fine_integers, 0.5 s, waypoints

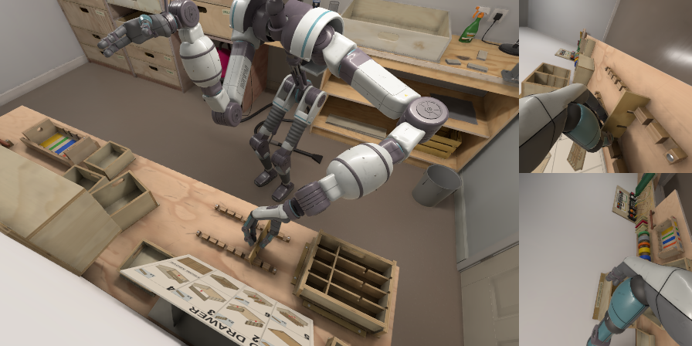R 731 -37 538, 72 69 8, 67 -67 -32, 119, tips 21 -14 152, 30 130 154, 6 130 155. L 724 517 58, 54 18 -82, -33 94 -1, 14, tips 21 -41 153, 30 -75 155, 6 -75 154. Base. Camera 982 757 849, -46 -44 -77, -71 70 3
73137,-3699,53812,-16954,-3795,-16035,11900,2132,-1358,15191,2994,12959,15360,575,13026,15451,72395,51746,5764,-4241,25047,1242,1409,2130,-4053,15348,2988,-7494,15464,572,-7508,15425,0,0,0

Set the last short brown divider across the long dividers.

73136,-3700,53814,-16951,-3795,-16037,11900,2125,-1353,15192,2996,12955,15362,572,13023,15453,72396,51747,5465,-4251,25042,1242,440,2131,-4652,15348,2988,-6994,15464,572,-7008,15425,7,7,0
